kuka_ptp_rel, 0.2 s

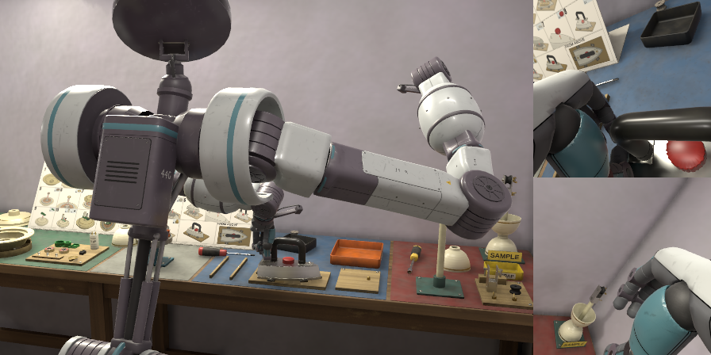R joints 68 62 -18 105 34 -84 40, 763 -561 484, 33 -17 -93, 83 -41 37, 46, tips 22 25 153, 34 91 155, 9 91 154. L joints 89 25 -97 110 38 -103 124, 621 -6 62, -1 -2 -100, -79 -61 2, 0, tips 23 -44 134, 27 -69 136, 8 -54 93. Torso joints 507. Base. Camera -988 -625 677, 92 35 -20, 36 -93 0

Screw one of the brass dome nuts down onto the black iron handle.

R: PTP_REL {A1 0.06, A2 -0.01, A3 -0.02, A4 0.12, A5 -0.03, A6 -0.12, A7 0.04}
R: GRIP(46.1)
L: PTP_REL {A1 -0.15, A2 -0.50, A3 0.28, A4 -0.50, A5 0.57, A6 -1.37, A7 1.15}
L: SET_thumb({thumb_x 0.1, thumb_y -0.6, thumb_z -1.3})
L: SET_index({index_x 1.0, index_y 2.0, index_z -1.8})
L: SET_middle({middle_x 0.1, middle_y 0.2, middle_z -1.4})
